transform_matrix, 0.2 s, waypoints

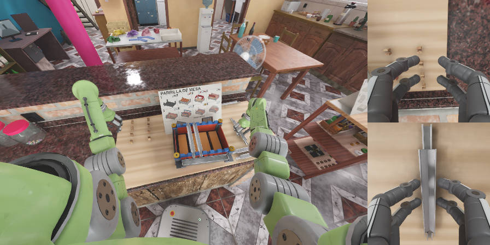R 663 -297 952, 0 0 -100, -39 92 0, 26, tips 18 -21 147, 18 21 147, -18 21 146, -18 -21 147. L 439 464 1114, 0 0 -100, -29 96 0, 29, tips 19 22 147, 18 -22 147, -18 -22 147, -18 23 146. Base. Camera 110 14 1667, 62 11 -78, 17 -99 0
right matrix: -0.920 -0.392 -0.002 0.663 -0.392 0.920 0.002 -0.297 0.001 0.003 -1.000 0.952; gripper: 0.026; thumb: 0.018 -0.021 0.147; index: 0.018 0.021 0.147; middle: -0.018 0.021 0.146; ring: -0.018 -0.021 0.147
left matrix: -0.957 -0.290 0.003 0.439 -0.290 0.957 -0.002 0.464 -0.002 -0.003 -1.000 1.114; gripper: 0.029; thumb: 0.019 0.022 0.147; index: 0.018 -0.022 0.147; middle: -0.018 -0.022 0.147; ring: -0.018 0.023 0.146
base: 0.000 0.000 0.000

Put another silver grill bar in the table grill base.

right matrix: -0.920 -0.392 -0.002 0.663 -0.392 0.920 0.002 -0.297 0.001 0.002 -1.000 0.952; gripper: 0.022; thumb: 0.018 -0.018 0.147; index: 0.018 0.018 0.147; middle: -0.018 0.019 0.146; ring: -0.018 -0.018 0.147
left gripper: 0.028; ring: -0.018 0.022 0.146
